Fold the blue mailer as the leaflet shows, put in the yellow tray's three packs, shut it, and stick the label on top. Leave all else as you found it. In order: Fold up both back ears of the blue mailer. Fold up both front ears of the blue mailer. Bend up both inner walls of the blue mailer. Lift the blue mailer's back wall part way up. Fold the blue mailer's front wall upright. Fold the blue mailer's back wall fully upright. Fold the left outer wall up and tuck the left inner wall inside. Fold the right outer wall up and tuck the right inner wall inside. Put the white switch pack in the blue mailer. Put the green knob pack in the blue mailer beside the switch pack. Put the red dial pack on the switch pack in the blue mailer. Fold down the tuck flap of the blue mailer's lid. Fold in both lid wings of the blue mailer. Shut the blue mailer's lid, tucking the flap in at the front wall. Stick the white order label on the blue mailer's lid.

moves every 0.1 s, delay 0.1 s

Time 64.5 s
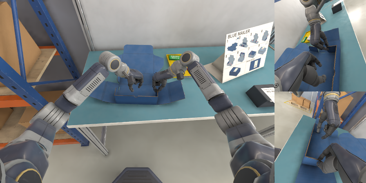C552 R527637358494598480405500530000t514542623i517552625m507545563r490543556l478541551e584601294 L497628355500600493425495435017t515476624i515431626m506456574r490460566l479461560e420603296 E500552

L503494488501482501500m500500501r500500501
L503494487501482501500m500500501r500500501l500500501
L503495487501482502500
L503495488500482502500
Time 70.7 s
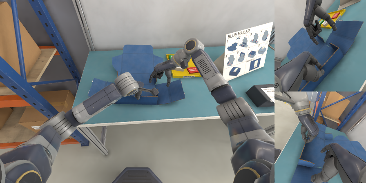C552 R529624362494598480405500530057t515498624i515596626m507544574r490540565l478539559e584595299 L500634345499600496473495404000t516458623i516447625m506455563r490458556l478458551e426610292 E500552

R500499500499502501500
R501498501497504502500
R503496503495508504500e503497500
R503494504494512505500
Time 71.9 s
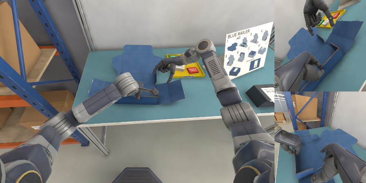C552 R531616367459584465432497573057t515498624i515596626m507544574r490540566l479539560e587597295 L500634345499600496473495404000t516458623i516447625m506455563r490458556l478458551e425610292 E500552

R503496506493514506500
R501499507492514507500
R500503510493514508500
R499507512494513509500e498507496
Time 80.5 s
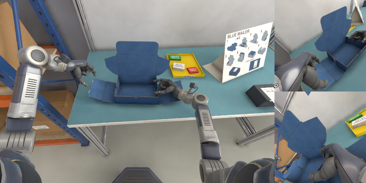C552 R526633363402520503503500600051t524500625i520590627m507544572r490541565l479539558e568630258 L439610356532594488467500406039t515490624i515416625m506456574r490460566l479461560e399606276 E500552

Rt492502500i496502499m500500497l501500498
Rt491499500i495505499r500500498l501500498 L501501501
Rt491497500i495506499l500500499 L502501501
Rm500500501r499500500 L502500501
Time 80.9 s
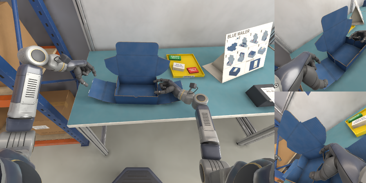C552 R526634363402520503503500600048t524503625i520588627m507544569r490541561l479540555e568630258 L440610356532594488467500406039t515490624i515416625m506456574r490460566l479461560e399606276 E500552

Ri495506499r500500501l500500501
Rt491498499m500500502r500500502l501500502
Rr500500502
Rm500500502 Lt500501500i500499500m500500501
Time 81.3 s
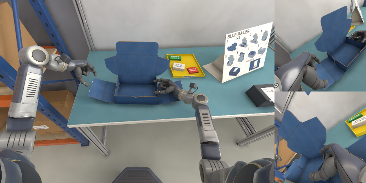C552 R526633363402520503503500600051t524501625i520590627m507544571r490541563l479540557e568630258 L440610356532594488467500406039t515490624i515416625m506456574r490460566l479461560e399606276 E500552

Rr500500501l500500501 Lt500506501i501493501m499499512r500501505l500500501
Lt500513501i503486501m498488533r499498527l501503512
Lt500518499i505485500m498459546r496472550l499491537
Lt500515498i505487498m499446537r496439548l495458546
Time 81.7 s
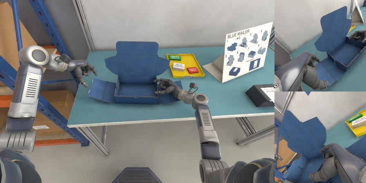C552 R526633363402520503503500600052t524500625i520590627m507544572r490541564l479540558e568630258 L440610356532594488467500406057t515500625i517404627m505452599r490462584l479464568e399606276 E500552

Lt500509498m500456516r498442527l492434528
Lm500477502r501461504l494449506
Lm500488499r501484498l499477495
Ll500493497
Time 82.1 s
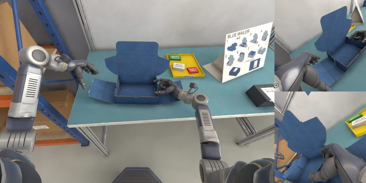C552 R526633363402520503503500600052t524500625i520590627m507544572r490541564l479540558e568630258 L440610356532594488467500406096t515512623i521396625m504400625r487398622l472403606e399606276 E500552

L498502501t500492501i500508500m500511500r500508500l501512504
Rr500500501 L493505502499501499500t500489501i500512500m500513500r500511500
Ri495505499 L485511505499501497500t500486501i500512500m500512500r500511500l500504502
Rt491498500 L475517507498501495500t500488500i500512500m500510500r500511500l500503501
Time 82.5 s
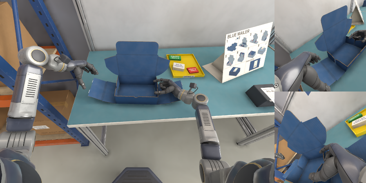C552 R526633363402520503503500600052t524500625i520590627m507544572r490541564l479540558e568630258 L437612356533594487466499406082t515503624i521406625m504407625r487404622l473412609e399607275 E500552

Rm500500501 L468522509498501494500t500489500i500506500m500505500r500510500
L466525510498501494500t500494500i500506500m500505500r500504500
L471526508498501495500t500497500i500502500m500501500r500503500
Rl500499501 L480525506499501496500t500489500i500507500m500504500
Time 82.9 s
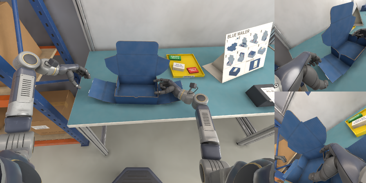C552 R526633363402520503503500600054t524499625i520592627m507544573r490541565l479540558e568630258 L424622360541590484464500407062t515491624i521415625m504414625r488413622l473413609e399607275 E500552

Ri495503499 L492524502499501498500t500497500i500502500m500501500
Rt491500500i495502499 L503524499t500501500i500499500m500501500
Rl500500499 L509522497
Rm500500499r500500499 L510520497e505509492
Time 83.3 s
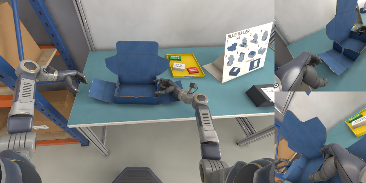C552 R526633363402520503503500600054t524499625i520591627m507544573r490541565l478539559e568630258 L421633360544588482463500407057t515488624i521417625m504416625r488415622l473413609e402610274 E500552

L508517497e503507493
L505511498
Ri495504499 L505504499501501500500
Rr500500501 L505496500502502500500
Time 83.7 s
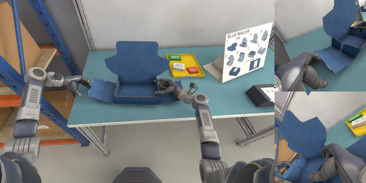C552 R526633363402520503503500600053t524499625i520591627m507544572r490541564l478539558e568630258 L424639359544588482463500407059t515490624i521416625m504416625r488415622l473413609e403612272 E500552

Rm500500501l501500501 L509488500503504501500
Rt491501500i495502499 L514480499505508502500
Rt492502500i496500499m500500499r500500499l500501500 L520477499506511502500
Rm500500498r500500498l500501498 L523477499508513501500
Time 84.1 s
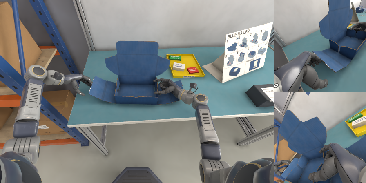C552 R526633363402520503503500600053t524499625i520591627m507544573r490541565l479539559e569630258 L428632359541590484455505411059t515490624i521416625m504416625r488415622l473413609e403611273 E500552

Ri495502499 L524479499509514501500
Rt491500500i495504499 L526483499509515501500
Rt491499500i495505499 L526487499509515500500
L524490500510515500500
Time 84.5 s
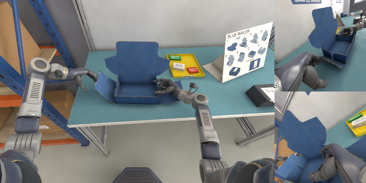C552 R526633363402520503503500600051t524501625i520589627m507544571r490540563l479540557e568630258 L439624359536592488437515424059t515490624i521416625m504416625r488415622l473413609e404610277 E500552

Rm500500501r500500501l500500501 L523493501509515500500e502496508
Rt491499499 L524496501509516499500
L524499501509516499500
Ri495505499 L526500501508516498500
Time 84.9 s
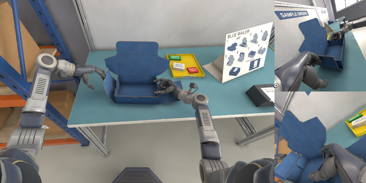C552 R526633363402520503503500600051t524501625i520590627m507543572r490540564l479540557e568630258 L449621359535594494421526445059t515490624i521416625m504416625r488415622l473413609e406609281 E500552

Rt491498500m500500501r500500501l500499501 L527502501508515498500
L526503502508515498500
L524505502508516498500
L522506501508516499500
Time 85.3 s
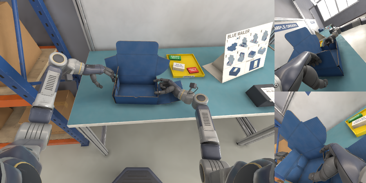C552 R526633363402520503503500600053t524499625i520592627m507543573r490540565l478539558e568630258 L460622360536593497411534469059t515490624i521417625m504416625r488415622l473413609e410608286 E500552

L521507501508515500500
L521510501507514501500i501497501
L520512500506511501500t500501500i501495501
L516512500504507502500i501495500
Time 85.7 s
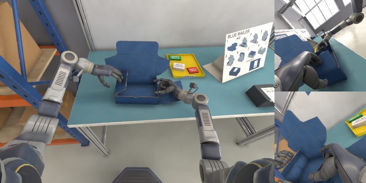C552 R526633363402520503503500600054t524499625i520592627m507543573r490540565l478539558e568630258 L469626361536593500407536494058t515490624i521418626m504416625r488415622l473413609e415606291 E500552

L510510500501504502500i500496500
L505505501
Li499501500m500498501
L500501500
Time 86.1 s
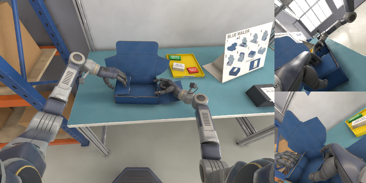C552 R526633363402520503503500600054t524499625i520592627m507543573r490540565l478539558e568630258 L472629361535594500406535499060t515490624i521413626m504417625r488415622l473413609e416606292 E500552

Lm499498501
L502503501501500501500i500501500e497498499
L505507501501500503500
L505509501503499505500t500499500m500501500r500503500l500503500
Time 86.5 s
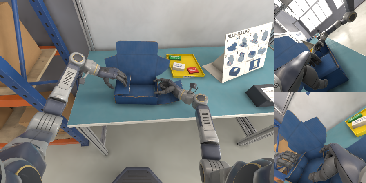C552 R526634363402520503503500600054t524499625i520592627m507543573r490540565l478539558e568630258 L473630361534594501406534500060t515491624i521415626m504416626r488415622l473413609e415606292 E500552

L505510501506499508500t500491500i500503500m500503500
L504509502508499510500t501481498i500509499m500506499
L503509502510499511500t502474496i500513499m500508499r500504500l500504500
L502510503511499509500t502467492i500516498m500509498l500503500
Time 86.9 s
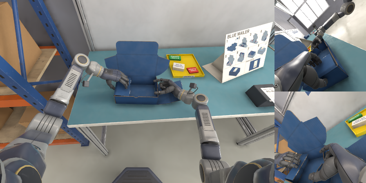C552 R526634363402520503503500600054t524499625i520592627m507543573r490540565l478539558e568630258 L473633362521597510402521501051t516485624i521420625m504419625r488418622l473416609e415607290 E500552

L503510503512499506500t501473494i500511499
L505510504513500504500i500510498m500507499r500506500l500506500
Ri495502499 L507510505514500503500t498489498i500503500m500503501r500507500l500507500
L507510505514500501500t497491499i500501500m500501501
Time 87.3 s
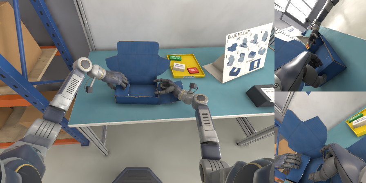C552 R526634363402520503503500600054t524500625i520593626m507543573r490540565l478539558e569630259 L472636364512595529401511502031t518475623i521430624m504429623r488424622l473422609e415612285 E500552

L505510505513501500500t497494499i500497501m500498501
L504509505513501499500t497496499i500496500m500497500
L502509505513501498500t498498499i500496500
L501508505512501498500t499499500m500498500
